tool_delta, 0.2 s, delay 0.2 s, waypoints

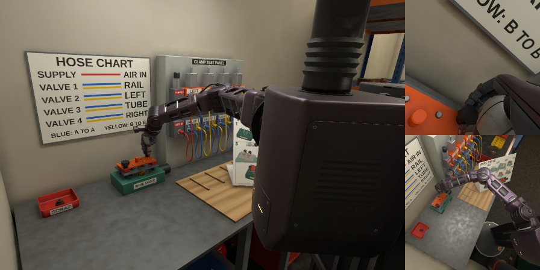R -225 376 923, 0 100 -1, -49 1 87, 25, tips 12 20 104, 20 57 105, 6 58 105, -8 34 53, -17 33 48. Base. Camera 497, 1 30 95, 100 -4 0

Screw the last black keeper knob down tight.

R502501500499500609485t502513497i499492498m500493497r500500497l500500497 B500500500
